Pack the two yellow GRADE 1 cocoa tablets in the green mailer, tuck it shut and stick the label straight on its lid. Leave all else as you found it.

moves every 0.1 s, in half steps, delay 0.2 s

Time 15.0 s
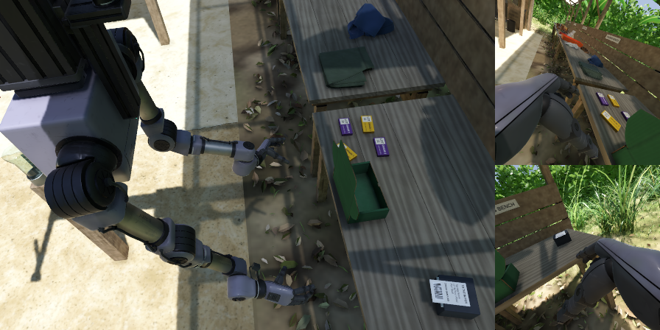C554 R511810348559555559574493433096t515488623i526605624m505606625r484606622l460602603e429716345 L507791477586550508512497401096t515512623i526395624m505394625r484394622l460398603e403720447

hold
R519490483498502500500 L519490508502508498500t500498500i500501500m500501500r500502500l500501501
R551476458492504497500 L549472518506518494500t500492502i500504501m500502500r500504500l501502501
R575462442490504497500 L570458526511526493500t500498501i500502501m500503500
R583452438490506497500 L576450526513528491500t500499501i500502501m500501500r500501500l500499499
R573452440490506497500 L568450525513528491500i500502500m500503500r500502500l500501500
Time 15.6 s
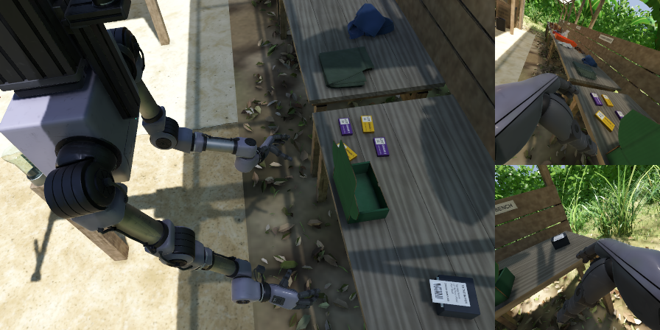C554 R517807343560556556573490432096t515488623i526605624m505606625r484606622l460602603e430716344 L513788479588548503503500400096t515507624i526397625m505395625r484397622l461400604e404720449

R571448441490504497500 L568448525515530491500t500495501i500503501m500501500r500503500l501503502
R575440444490502497500 L568444525515530493500t500485502i500506501m500503500
R570436447492502497500 L564442525517530493500t500498500i500502500m500503500r500502500l500501501
R566432449492502497500 L562438525519532493500t500502499i500502499m500505500r500503500l500501501
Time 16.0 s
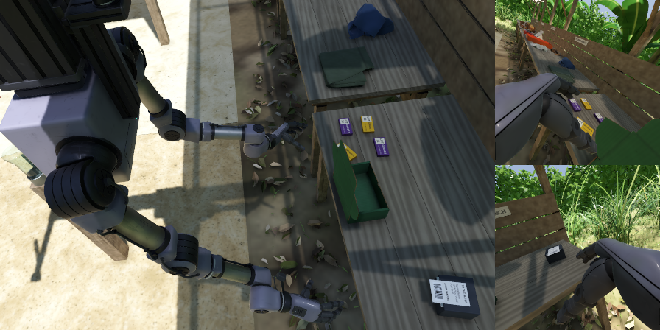C554 R534796330563559551570484431096t515488623i526605624m505606625r484606622l460602603e432716338 L529777484590543488482510402092t515505625i525399626m505398625r484400622l461401605e411719457

R564428453492502497500 L560438525519532493500t500499500i500499500m500502500r500504500l501503501
R562422457492500495500 L556434525519532493500t500485501i500506501m500504500
R559416459492498495500 L554430526521532494500t500500499i500502499r500502500l500501500
R553416464494496498500 L550428526523532494500t500503499i500501499m500504500r500502500l500501501
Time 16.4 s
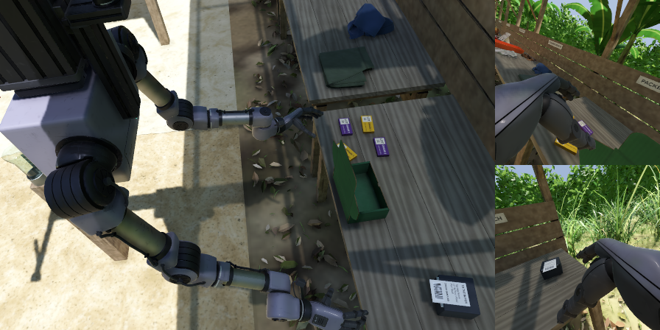C554 R548781319565560547569479431096t515488623i526605624m505606625r484606622l460602603e434715332 L542764489587541473461524411084t515500625i525402626m505402625r485403622l462405606e417716466

R551410468494496498500 L546426528525534494500m500501500r500502500l500502501
R548406472494494496500 L540424529526534496500t500491500i500503501m500504500r500503500l501504502
R544402477492492495500 L534424529528534496500t500500499i500502500m500502500r500502500l500498499
R538398481492490495500 L528422530528532498500t500499500i500504500m500504500r500503500l500499500
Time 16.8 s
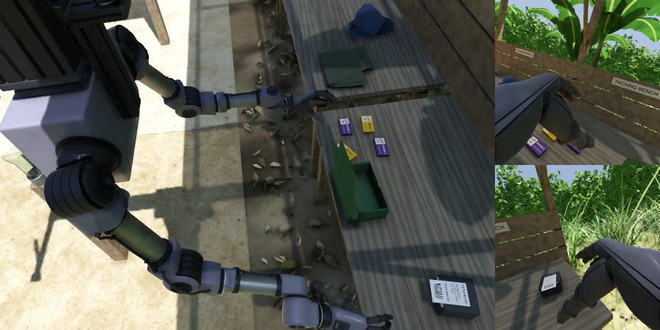C554 R559763312565561546571474434096t515488623i526605624m505606625r484606622l460602603e437713325 L552749494581543460443540428080t515499625i525405626m505405625r485406622l462406607e424711477

R531398488492490497500 L522422532528532498500r500503500l501503501
R527394492492488497500 L515424533528532498500t500498500i500503500m500504500r500504500l501505502
R522392498490486495500 L511424537530532498500t500493500m500501500r500504500
R514390503488484495500 L503422540530532498500t501483500i500507501m500503500l501504501
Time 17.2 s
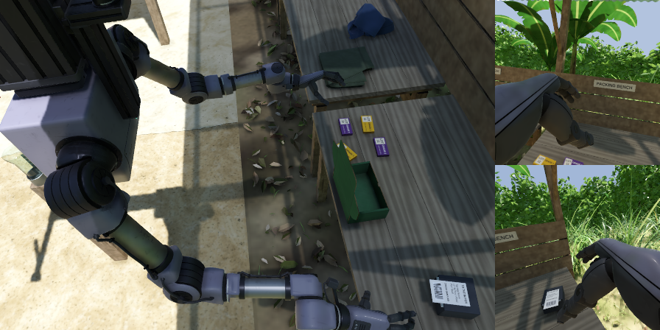C554 R566742309563562547574469441096t515488623i526605624m505606625r484606622l460602603e439710319 L557733499571552452430553453073t515497625i525409626m505409625r485409622l463409608e429705487

R507392509488482497500 L497422540530530500500t500500499i500501500m500503500r500502500
R501390512488482497500 L491422543532530503500t500502499i500502499m500504500r500503500l501503500
R495390518486480497500 L486424545532528503500t500505500m500503500
R486392523484478497500 L478426550532528503500t500499500i500503500m500503500r500503500l500502500
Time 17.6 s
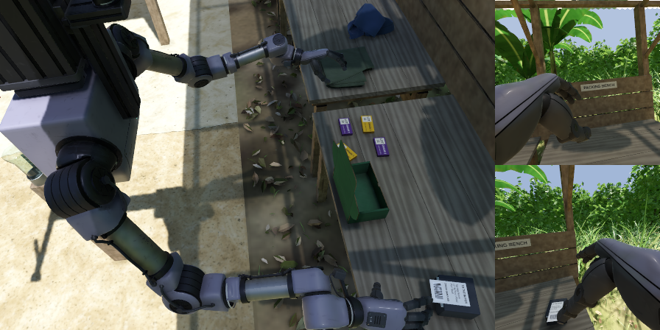C554 R569719310559564549580462453096t515488623i526605624m505606625r484606622l460602603e440708312 L557717508560562450422561482061t515489624i524413626m505413625r486413622l464414610e434696497

R478396526482476497500 L470430550530526502500t500492500i500503500r500504500l501503500
R470398530480476496500 L466430551530524504500t501482498i499507500m500504499
R463404535478476498500 L462436549528522506500t500499500i500503500m500503500
R455410537476474498500 L458440549526522506500t500499500i500502500m500501500r500503500l500502500
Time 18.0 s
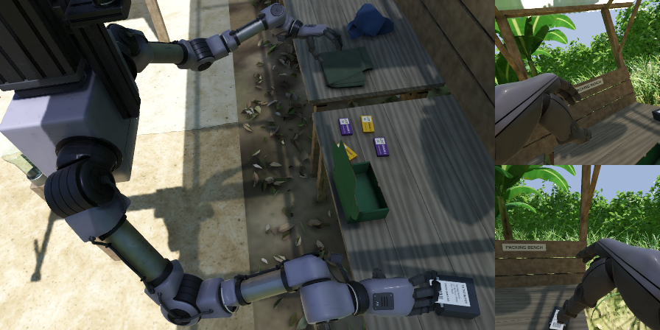C554 R565697315553569549585455471096t515488623i526605624m505606625r484606622l460602603e442704305 L551703518549574455421560512055t515486624i524416625m505416625r486417622l464417610e437685507

R447410540474472496500 L454440551526520506500t499505501r500501500l500499500
R439420539472472498500 L452442548524518506500i500503500m500503500r500503500l501502500
R431424541468470497500 L450444548523518508500t500498500i500502500m500501500r500504500l501505500
R425432540466470497500 L448446548521516508500t501487498i500506499m500503499
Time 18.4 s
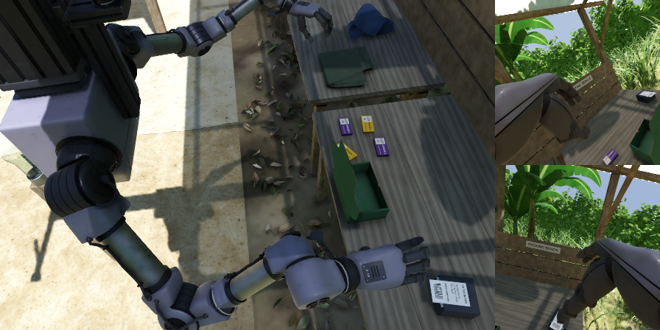C554 R553676324545578544587450499096t515488623i526605624m505606625r484606622l460602603e443698297 L541689530539585465422551537050t515484624i523420625m505419625r486420622l465419610e436673517

R417440540464470499500 L446448548519516508500t500498500i500502500m500502500l500501500
R411448537460470499500 L442448546519516508500t500500501i500503500m500504500r500503500l500502500
R407456535458470499500 L440448545519514510500m500504501
R428474524468478499500 L455464533513510507500t500499500i500501500m500499500
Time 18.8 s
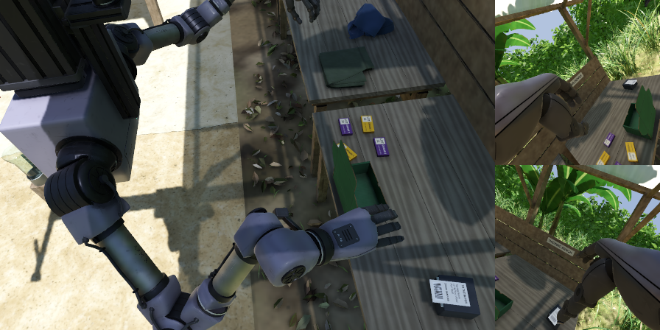C554 R536664331539587530583453530096t515488623i526605624m505606625r484606622l460602603e444693290 L529678540531592474425540553041t515479624i523424625m505422625r487424622l466423610e435664522

R465488511 L479484516t500491498i500504500m500501500
Lt500501499i500501500m500502500
R502500498500500500500 Lt500503500
hold
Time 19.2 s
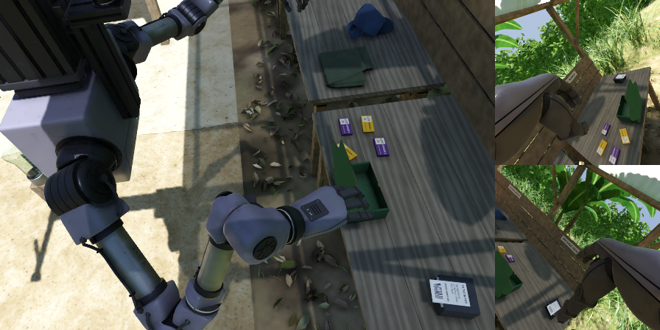C554 R526661334537591521579458544096t515488623i526605624m505606625r484606622l460602603e444690287 L523673545527594479426535558035t515475624i523427625m505424625r487426622l466425610e434661524

hold
B499502497
B496507489
B491514477
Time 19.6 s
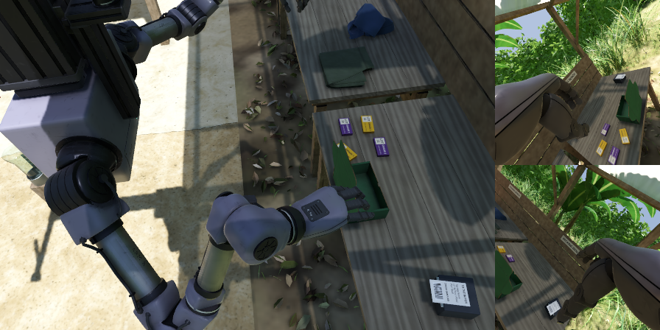C554 R526661334537591520579458544096t515488623i526605624m505606625r484606622l460602603e444690287 L523673545527594479426535558039t515480624i523426625m505426625r487426622l466425610e434661524

B487521465
B483528455
B480534446
B477540437
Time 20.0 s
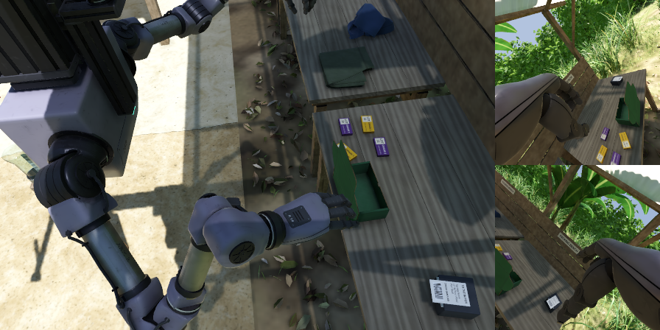C554 R517661330539591518582458538096t515488623i526605624m505606625r484606622l460602603e434690289 L529673541525594477431534564039t515480624i523426625m505426625r487426622l466425610e438661526

B475544429
B473547425
B472550420
B471552418
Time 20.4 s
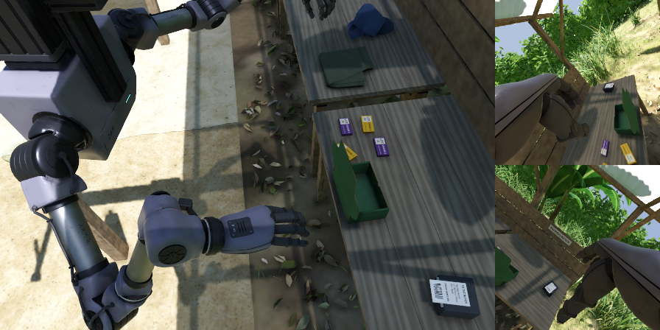C554 R493661324541590510588457522096t515488623i526605624m505606625r484606622l460602603e405690298 L544673529520594472444534575039t515480624i523426625m505426625r487426622l466425610e450661531

B472551419
B472551418
B473548423
B475545428
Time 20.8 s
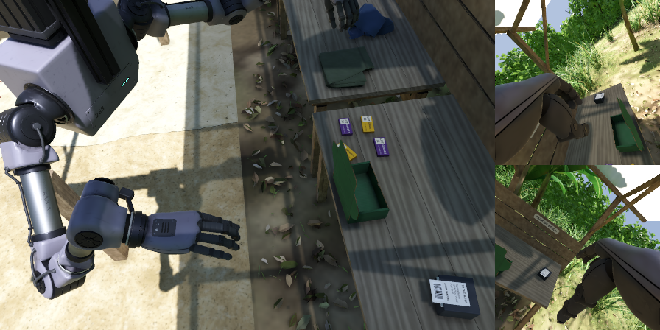C554 R460661323543590500590457501096t515488623i526605624m505606625r484606622l460602603e369690318 L558673510513594468463534586039t515480624i523426625m505426625r487426622l466425610e468661534

B477541434
B479536441
B482530451
B485525460
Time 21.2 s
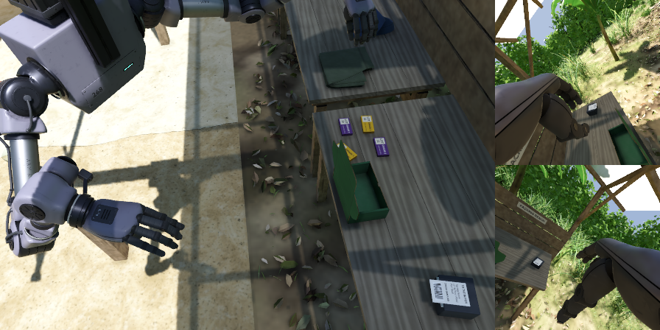C554 R433661329542590492589457482096t515488623i526605624m505606625r484606622l460602603e342690344 L567673491506594466482534592039t515480624i523426625m505426625r487426622l466425610e485661533

B489518471
B494510483
hold
hold
